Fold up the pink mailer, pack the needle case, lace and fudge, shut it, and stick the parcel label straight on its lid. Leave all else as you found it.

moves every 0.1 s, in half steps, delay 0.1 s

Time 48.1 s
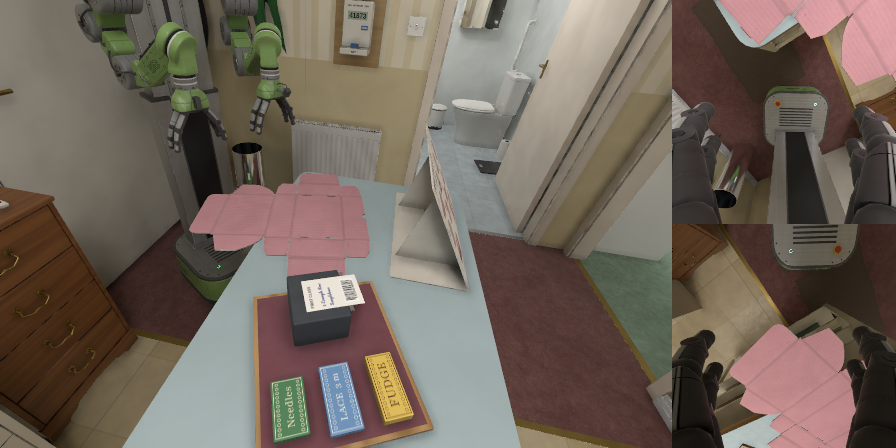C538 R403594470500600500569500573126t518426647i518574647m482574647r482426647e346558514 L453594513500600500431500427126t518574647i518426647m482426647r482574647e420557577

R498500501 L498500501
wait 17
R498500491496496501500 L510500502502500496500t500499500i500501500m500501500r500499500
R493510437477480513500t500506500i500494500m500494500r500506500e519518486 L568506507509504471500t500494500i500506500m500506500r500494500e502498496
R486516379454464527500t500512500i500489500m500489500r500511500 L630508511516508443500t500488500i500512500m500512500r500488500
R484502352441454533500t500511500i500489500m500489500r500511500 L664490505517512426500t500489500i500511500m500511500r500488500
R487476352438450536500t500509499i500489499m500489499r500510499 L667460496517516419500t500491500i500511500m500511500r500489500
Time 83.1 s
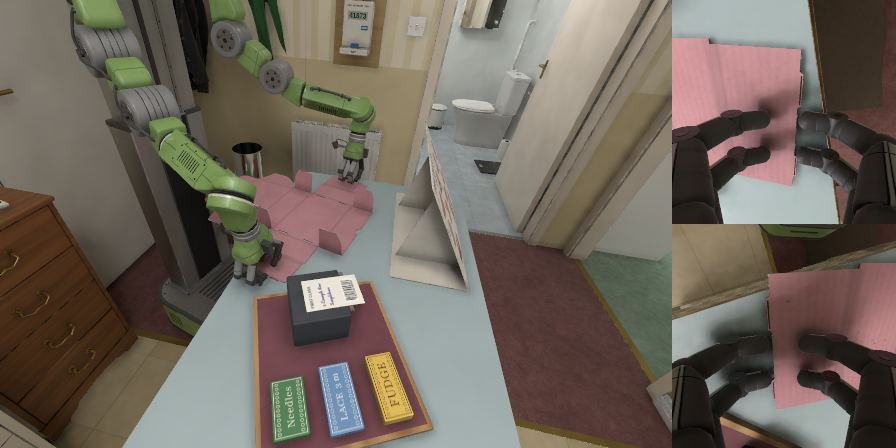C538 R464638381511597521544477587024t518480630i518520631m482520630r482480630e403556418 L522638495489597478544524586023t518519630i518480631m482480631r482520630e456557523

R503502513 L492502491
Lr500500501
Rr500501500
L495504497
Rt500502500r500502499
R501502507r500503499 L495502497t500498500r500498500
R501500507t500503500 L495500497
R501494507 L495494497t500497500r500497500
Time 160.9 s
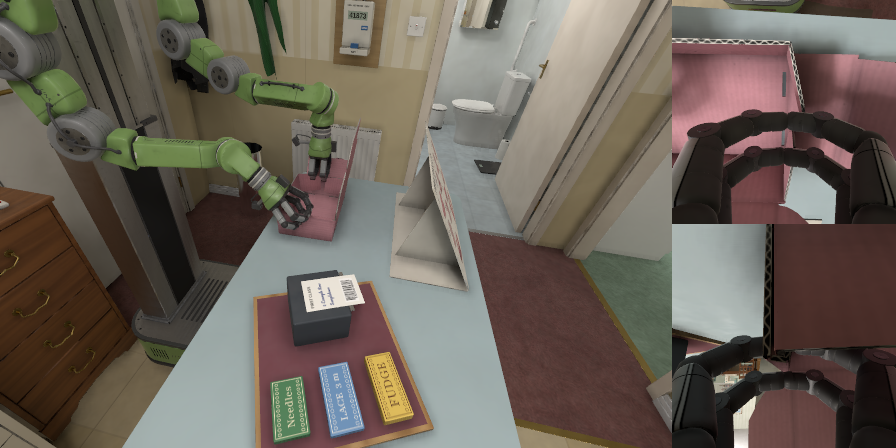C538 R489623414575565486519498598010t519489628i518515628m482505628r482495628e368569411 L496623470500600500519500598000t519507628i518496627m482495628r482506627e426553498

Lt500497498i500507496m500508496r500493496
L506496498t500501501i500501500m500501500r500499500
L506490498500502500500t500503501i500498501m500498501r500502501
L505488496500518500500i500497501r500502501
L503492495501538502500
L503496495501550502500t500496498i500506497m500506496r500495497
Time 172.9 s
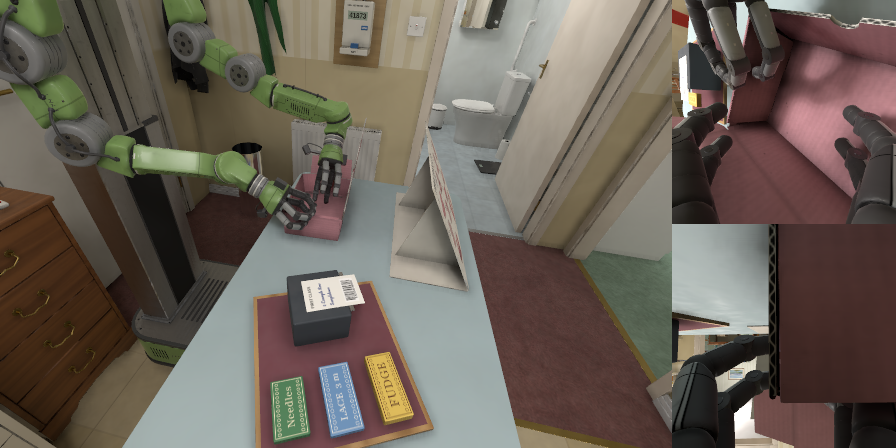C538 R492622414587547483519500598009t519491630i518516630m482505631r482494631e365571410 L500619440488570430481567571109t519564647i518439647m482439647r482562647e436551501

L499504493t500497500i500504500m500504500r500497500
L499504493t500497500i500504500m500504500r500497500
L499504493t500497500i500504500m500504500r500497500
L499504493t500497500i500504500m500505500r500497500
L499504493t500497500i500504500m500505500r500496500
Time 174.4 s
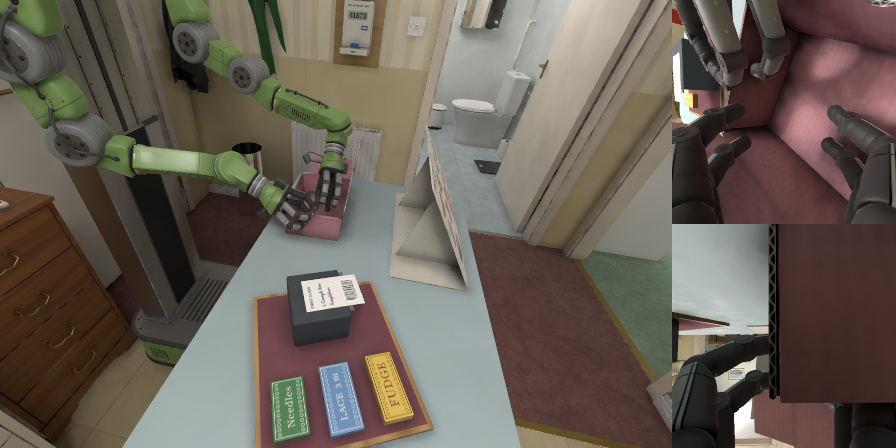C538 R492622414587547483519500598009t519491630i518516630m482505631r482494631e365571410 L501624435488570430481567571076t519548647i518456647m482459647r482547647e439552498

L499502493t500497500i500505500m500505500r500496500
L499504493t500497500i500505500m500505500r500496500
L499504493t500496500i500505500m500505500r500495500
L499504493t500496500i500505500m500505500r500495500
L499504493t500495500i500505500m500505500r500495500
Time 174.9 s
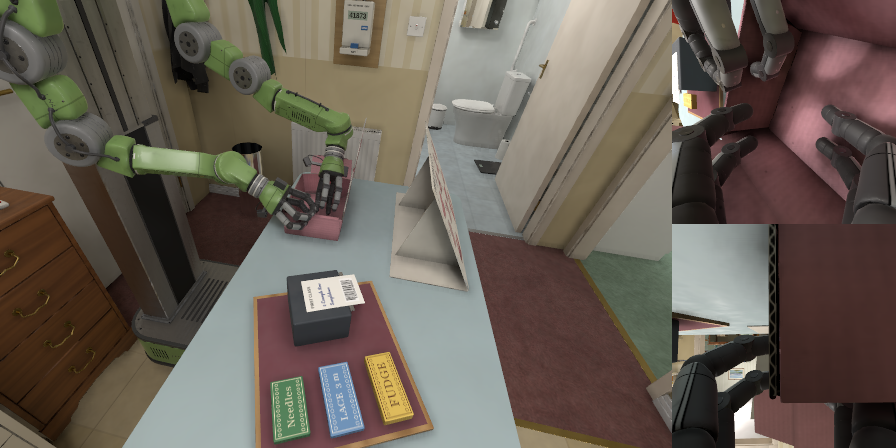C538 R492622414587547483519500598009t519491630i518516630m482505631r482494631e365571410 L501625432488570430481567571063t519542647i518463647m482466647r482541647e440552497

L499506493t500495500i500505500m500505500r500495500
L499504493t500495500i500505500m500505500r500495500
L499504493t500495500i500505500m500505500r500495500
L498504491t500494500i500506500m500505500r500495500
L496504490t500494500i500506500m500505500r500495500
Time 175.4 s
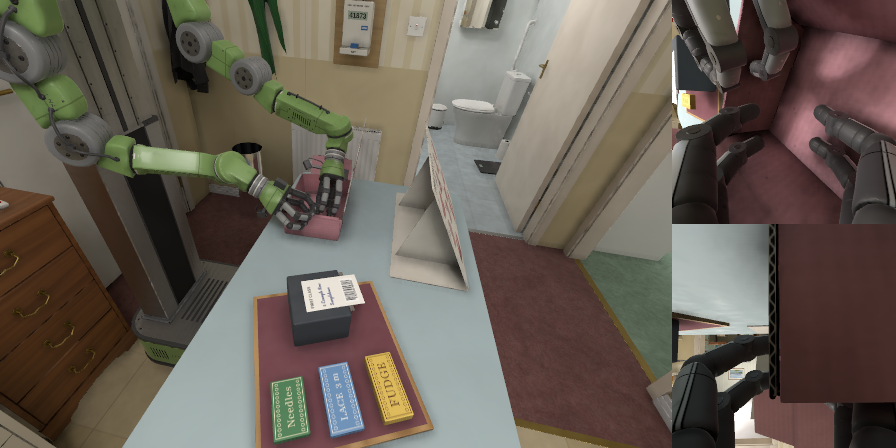C538 R492622414587547483519500598009t519491630i518516630m482505631r482494631e365571410 L501627430488571430481567571049t519535647i518470647m482473647r482534647e441552496

L498504489t500494500i500506500m500505500r500494500
L499504490t500494500i500506500m500505500r500494500
L498506491t500493500i500506500m500505500r500494500
L498504491t500493500i500506500m500505500r500494500
L499504490t500493500i500506500m500505500r500494500
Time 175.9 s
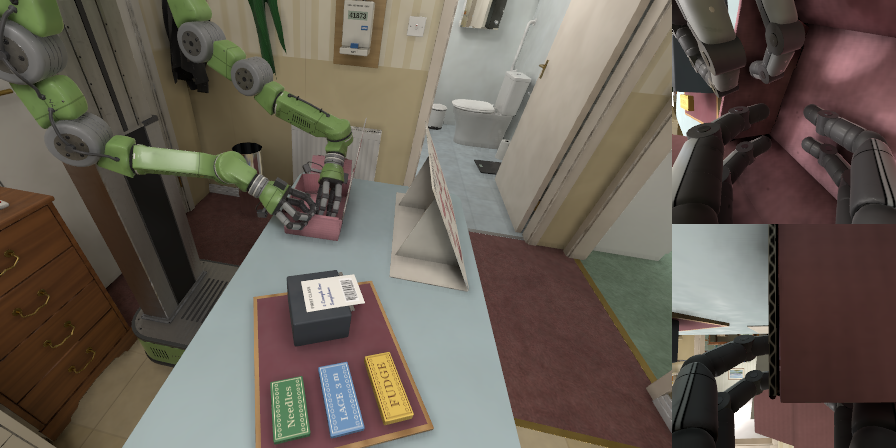C538 R492622414587547483519500598009t519491630i518516630m482505631r482494631e365571410 L501628428488571430481567571030t519525647i518479647m482480647r482526647e443552494

L498504491t500493500i500506500m500505500r500494500
L498506491t500493500i500506500m500505500r500494500
R498502501 L499504490t500493500i500506500m500505500r500494500
R498504501 L499504490t500493500i500506500m500505500r500494500
R498504501 L496506490t500493500i500506500m500506500r500494500
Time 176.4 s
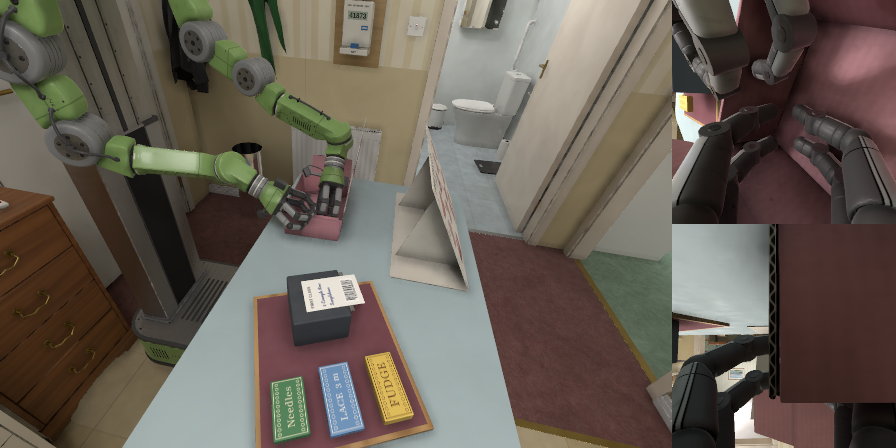C538 R492622414587547483519500598009t519491630i518516630m482505631r482494631e365571410 L501630425488570430481567571010t519514647i518488647m482487647r482517647e444552493

R497506500t500506496i500488493m500485490r500514491 L498504491t500493500i500506500m500506500r500494500
Rt499508495i500486491m500483488r500516489 L498502491t500494499i500506499m500506499r500494499
Rt499510494i500484490m500481486r500518487 L499500493r500494499
Rt500511493i500482489m500479484r500520485 L496500493i500503499m500503500r500494500
Rt500512492i500480488m500477483r500522484 L498500494r500495500
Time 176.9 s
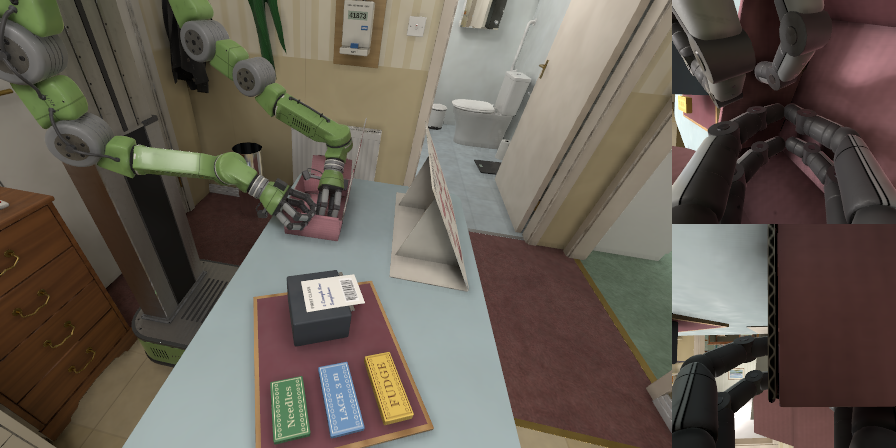C538 R492622414587547483519500598009t518491630i518516630m482504631r482494631e365571410 L501631422488570430481567571000t519506647i518493647m482494647r482509647e445552491

Rt500513492i500479487m500477482r500523483 Lt500497499i500504499m500502499r500498499
Lt500494498i500508497m500506497r500495497
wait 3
R497506500 L497498497
R497508500 L496498493t500496498i500507497
L498498491
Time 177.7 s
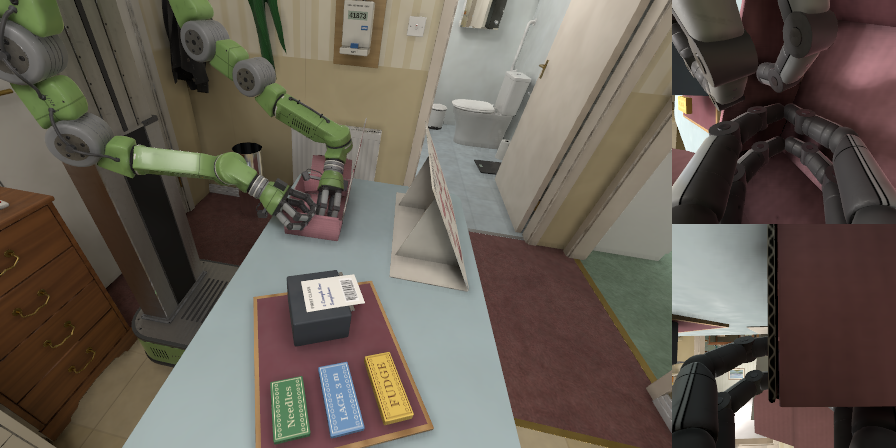C538 R492622414587547483519499598008t518491630i518516630m482504631r482494631e365571410 L501631422488571430481567571000t519506647i518494647m482495646r482508646e445551491

L498500491i500506497
L498500491
L498500491
L498500489t500495497
L497502487t500495497i500503499
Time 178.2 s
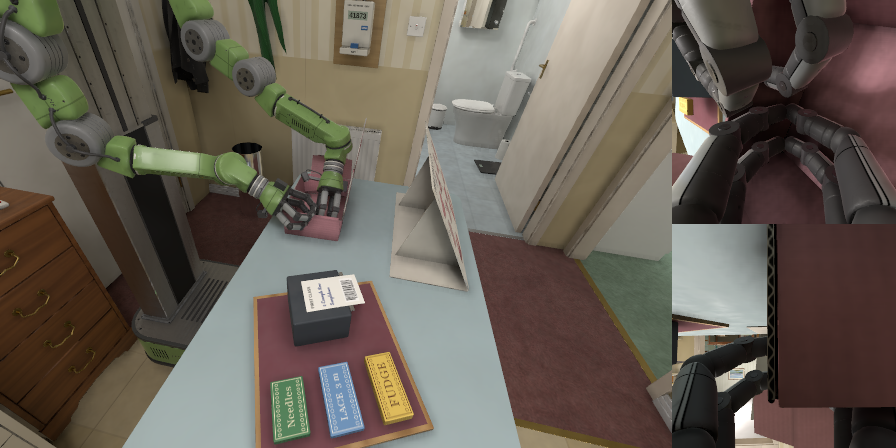C538 R492622414587547483519500598008t518491630i518515630m482504631r482494631e365571410 L501631420488570430481567571000t519507648i518496646m482495646r482508646e445551490

L495502488t500495497i500502499r500496498
Li500501500m500504498
Lt500495498i500499500
Li500499500
hold
Lt500496497
hold
L495502488t500496498i500498501
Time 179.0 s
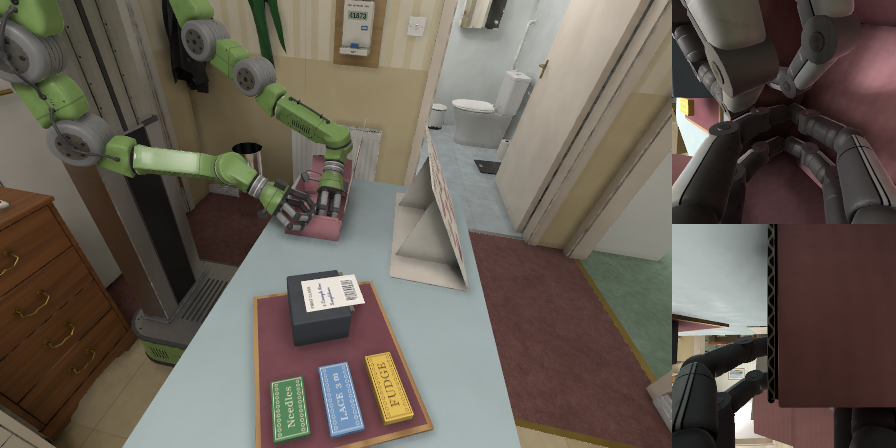C538 R492622414587547483519500598008t518491630i518515630m482504631r482494631e365571410 L501631419487570430481568571000t519509647i518498644m482495646r482508646e446551490

L494502484r500496498
L494504481
L493504483t500496498
Li500496501
Rt501514491i499481487 L494506487
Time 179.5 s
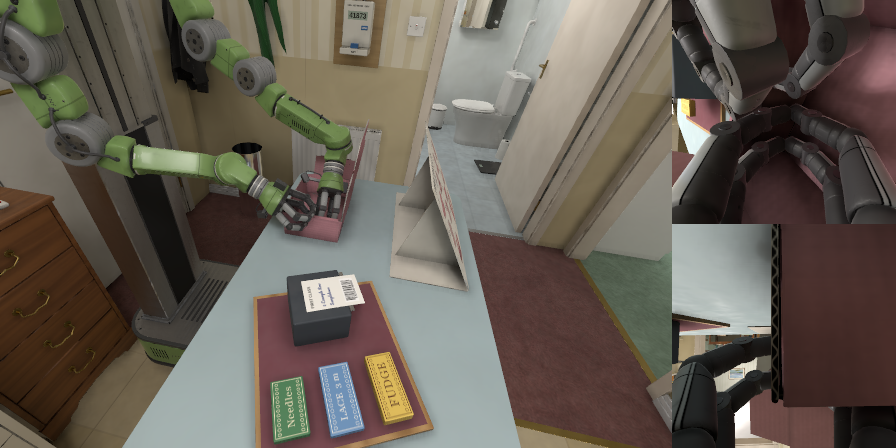C538 R492622414587547483519500598008t518490630i518514630m482504631r482494631e365571410 L501630418488570430481568571000t519511647i518500643m482495646r482508646e446551489

Lt500496498i500495501
hold
Ri499482488
L494504490t500497499i500495502
Lr500497498
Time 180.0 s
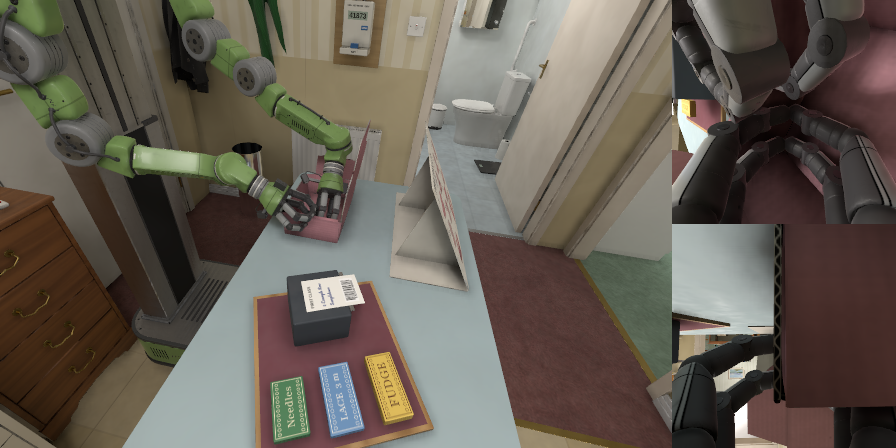C538 R492622414587547483519501598007t519490630i518512629m482504631r482494631e365571410 L501631417487570429481568571000t519510646i518498643m482495646r482508646e446551489

Lm500503498
R498510504
R498514504
R498518504 L495506491
R497522503
R497528503 L495508491t500498499
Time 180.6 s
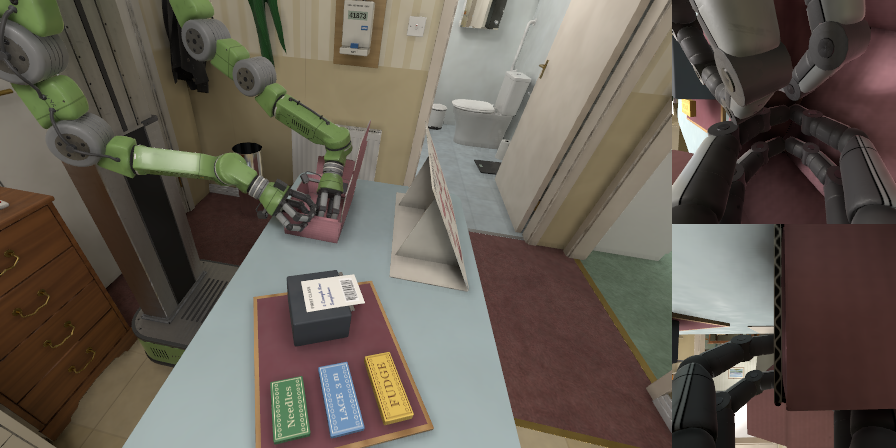C538 R492623414587546483519501598007t519489629i518512629m482504631r482494631e366571410 L500631417488570429481568571000t519511646i518498643m482495646r482508646e446551489

R497532503
R497536503 L495510491
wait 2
Li500495502
hold
Li500495501
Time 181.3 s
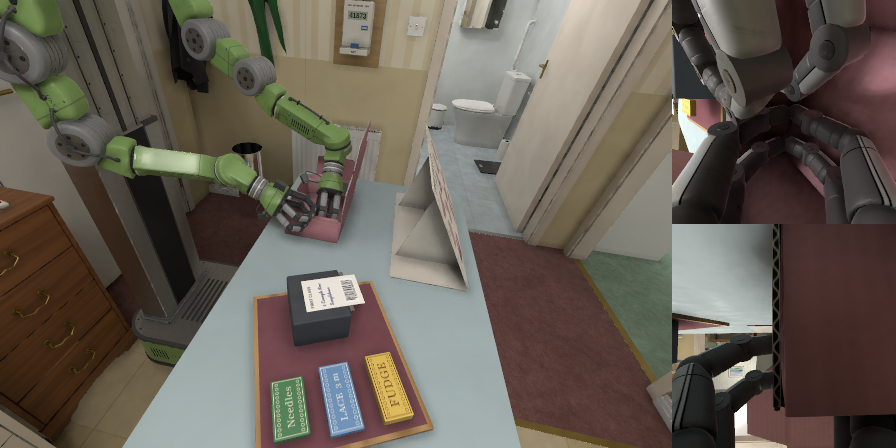C538 R492623414587545483519500598007t519489629i518512628m482504631r482494630e366572410 L500631418488570429480568570000t519511646i518498643m482495646r482508646e447551489

hold
hold
R497540503
R497542503
R496544501 L496510490
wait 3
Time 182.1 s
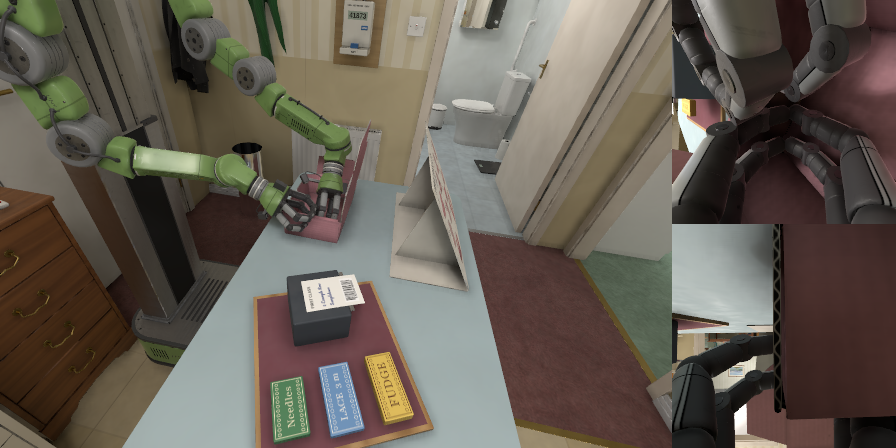C538 R492623414588545483519500598007t519489629i518512628m482504631r482494630e366572410 L500631418488570429480568570000t519511646i518498642m482495646r482508646e447551488

hold
R497548500 L495512488i500494502
R497550500
hold
hold
hold
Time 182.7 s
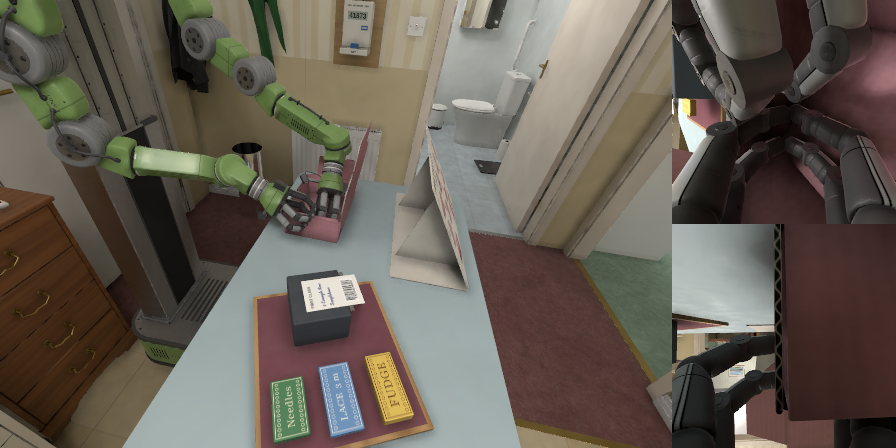C538 R492623414588545483519500598007t519489629i518512628m482504630r482494630e367572410 L500631418488569429480568570000t519511646i518498642m482495646r482508646e447551488

hold
hold
hold
hold
Lr500496499
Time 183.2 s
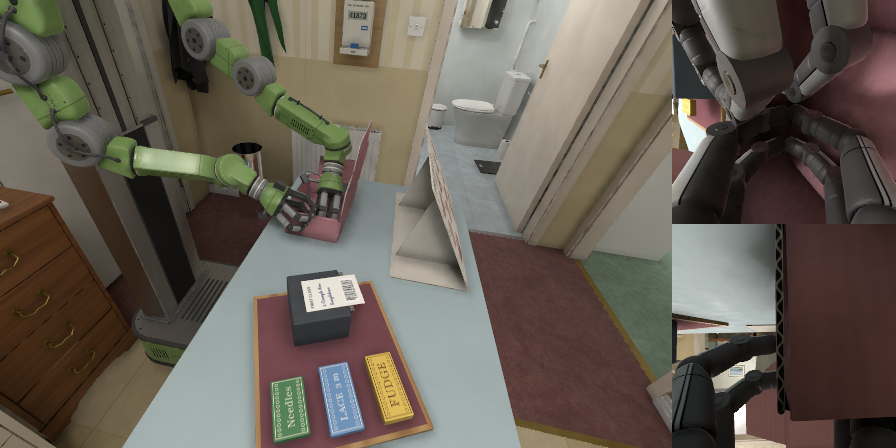C538 R493623414588545483519500598007t519489629i518512628m482504630r482494630e366572410 L500631418488569429480568570000t519511646i518498642m482495646r482508646e447551488

R496550498
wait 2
L496512490
L497508497
R496548498 L498506507503500500500
R495538497 L502500514i500495502
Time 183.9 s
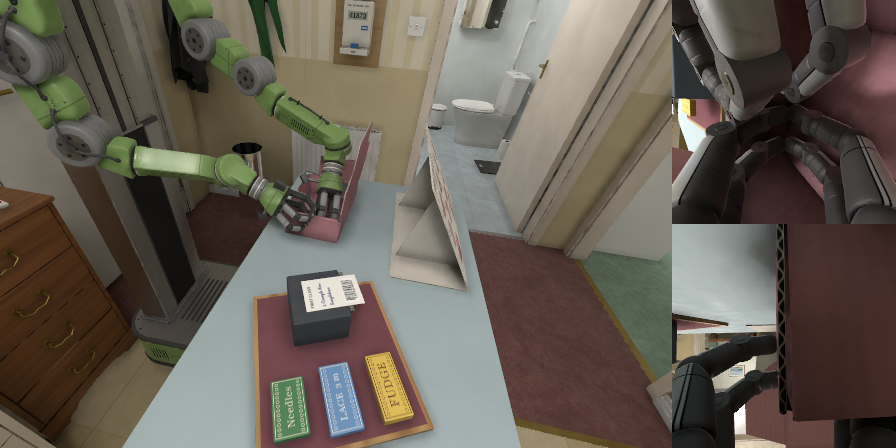C538 R493623414588545483519500598007t519489629i518512628m482504630r482494630e366572410 L500631418488570429480568570000t519510646i518497642m482495646r482508646e447551489

R495524497500502506500 L507496520500500500500t500495497i500502499m500509496r500491496
R493510495500504506500 L512492526503502497500t500485492i500518490m500521488r500479488
R493498495500506503500t500511494i500487493m500482488r500518489 L514490531508506493500t500478487i500529481m500531478r500469479
R495496497t500504498i500495498m500493497r500507497 L509484532510508494500t500507503i500492504m500498502r500500502
Rt500498499i500500499m500499500r500501500 L505482530510508494500i500491504m500497502r500501502
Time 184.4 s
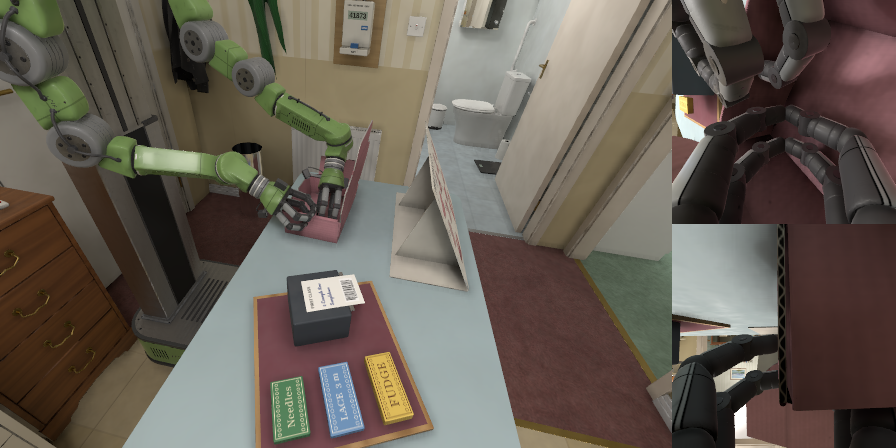C538 R492623414586547481521500598006t519490630i518513629m482504631r482495630e366572410 L502629424488572431483567573000t519506643i518496643m482497645r482507645e444552492

Rt500497499i500501499m500501499r500499499 L504476526510508494500t500508503m500496502
R496498501t500497499i500501499m500501499r500499499 L504470520510510494500t500503501i500496502m500499500
Rt500497500i500502500m500502499r500498499 L503466513510510494500r500499500
R500500500500500503500t500496500i500505500m500505499r500495499 L504466507510508494500t500499500i500502500r500498500
R502504499503500516500t499497501i500504501m500509500r500492500 L503466503510508494500t500503500i500503500m500501500
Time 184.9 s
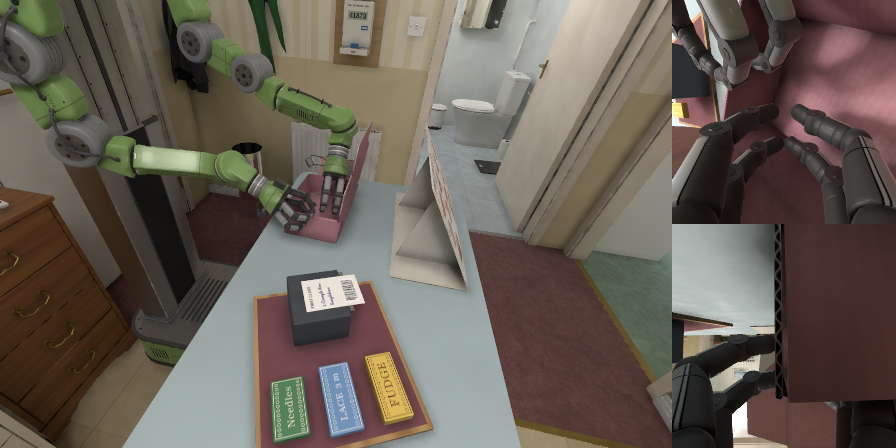C538 R492622414586547481522500598013t519486629i518515629m482507631r482492631e366571410 L504622430488579440494560580010t519514647i518488647m482493647r482508647e443548493

R502510499507500529500t499499501i500502501m500508500 L502464499510508494500t500502500i500504500
R503514500509500537500i500499501 L501464492510508494500i500504500m500502500r500498499
R503516500507500539500i500498501 L499466487510508494500t500499499i500502498m500502498r500497498
R501518502509500537500 L497474479512510495500t500489495i500515492m500516491r500483491
R501520502509500535500 L495480473512508495500t500480491i500526484m500528483r500472483
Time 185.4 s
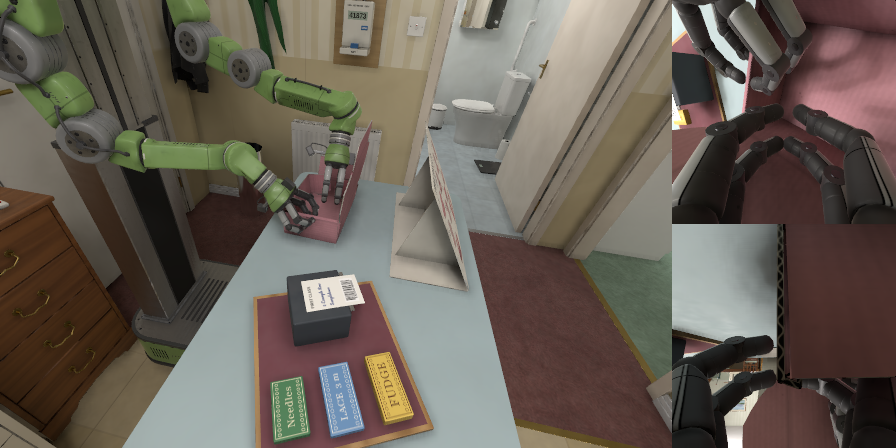C538 R492625413573566483522500598017t518484630i518517630m482516631r482484631e372569411 L505614429489584447502553585007t519515646i518492647m482493647r482507647e442545491

R501518502508500530500 L494488466510508494500t500479489i500529481m500532478r500467478
R503514500505500527500 L492494464510508494500t500485492i500521486m500528482r500472481
R500512500504500520500 L492498464510508494500t500492496i500512493m500519489r500481489
R500508500503500513500t500503501i500497501m500497500r500503500 L491498465510508494500t500499499i500502499m500509495r500491495
Rt500505501i500495501m500495500r500505500 L491500465509508492500t500505501i500494502m500501499r500499499
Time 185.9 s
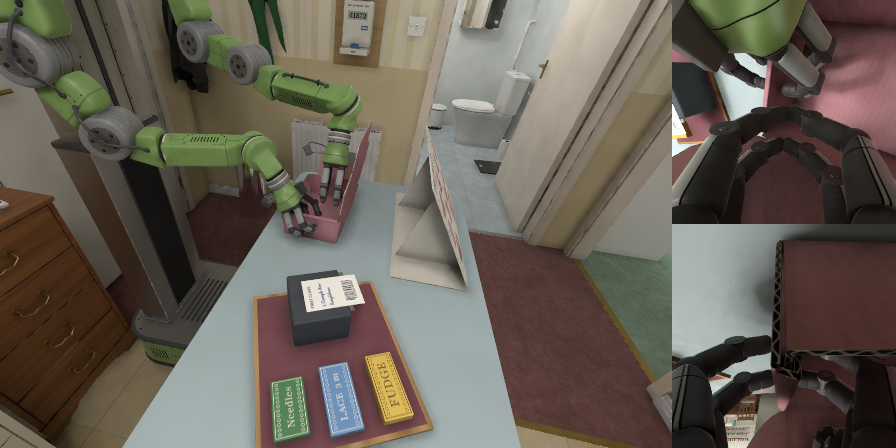C538 R493630414554583488522500598016t518484630i518516630m482516631r482484631e382568413 L504612421489590457510544589000t519509644i518499643m482495645r482505645e443542485

Rt500505500i500499500m500495500r500501500 L491500465509508492500m500500499r500499499
Rt500499499i500501499m500495499 L490502464510508494500
R498502501t500500499i500498499m500499500r500502499 L491500465510508494500t500492497i500510495m500513493r500486492
Rt500505497i500489495m500492496r500510495 L494500478t500482492i500524486m500525484r500475484
Rt500511494i500481490m500485490r500518490 L498498494503502497500t500480489i500527482m500529479r500471479
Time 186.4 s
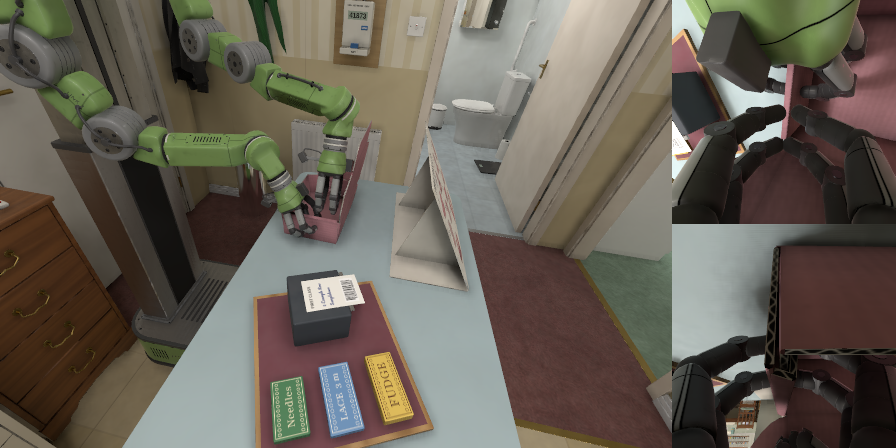C538 R492631414552585489522500598013t518486631i518515631m482511631r482485631e384568413 L502612412492594466519535592001t519512644i518495644m482493645r482506645e445539477

Rt500515491i500477485m500479485r500523485 Lt500486492i500520487m500525483r500475483
Rt500512493i500481488m500481487r500520487 Lt500493496i500511494m500515491r500485491
Rt500512492i500482488 Lt499500500i500502499m500506497r500494497
Lt500505502i500494503m500498501r500502501
L498500501t500505502i500494503m500498501r500502501
